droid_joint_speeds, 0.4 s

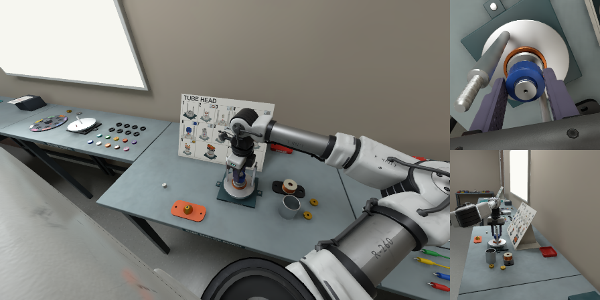R joints 40 104 -81 127 -74 89 1, 579 159 97, 0 0 -100, 100 -5 0, 41. Torso joints 596. Base. Camera 243 39 544, 65 35 -68, 47 -88 0

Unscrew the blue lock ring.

[-0.04, -0.20, 0.10, 0.00, -0.09, 0.21, -2.03, 0.71, 0.000, 0.000, 0.000, 0.000]
